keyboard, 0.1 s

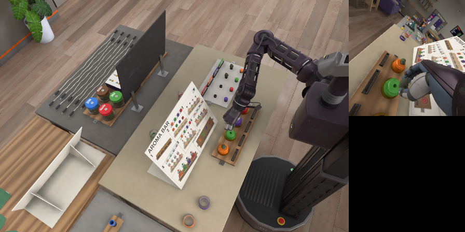R 194 1107 645, 0 100 1, -70 1 -72, 19, tips 13 23 104, 20 55 105, 6 55 105, -9 35 47, -18 35 43. Base. Camera 1201, -7 83 55, 100 8 0

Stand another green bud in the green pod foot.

> f3 s1 x15
